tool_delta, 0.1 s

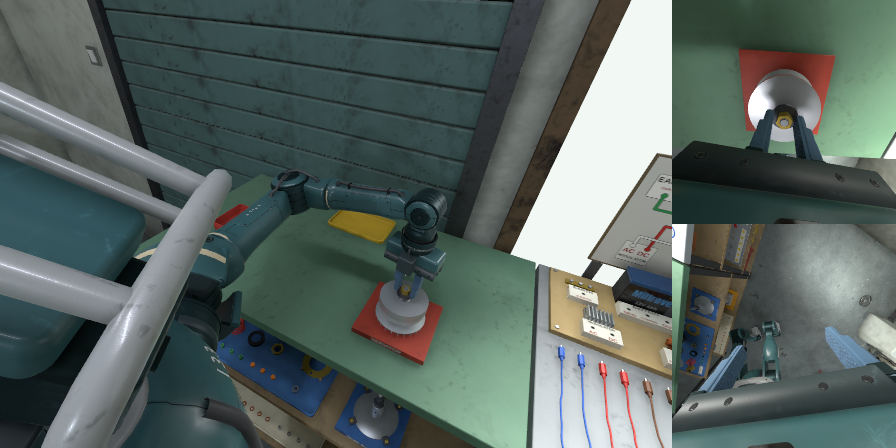R 207 311 -127, 0 100 0, 17 0 -98, 110. L 178 517 492, 0 100 1, 78 1 -62, 28. Base. Camera 633, 3 58 81, 100 -4 0

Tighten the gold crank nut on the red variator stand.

R500500500 L500500500499500447500 B500500500
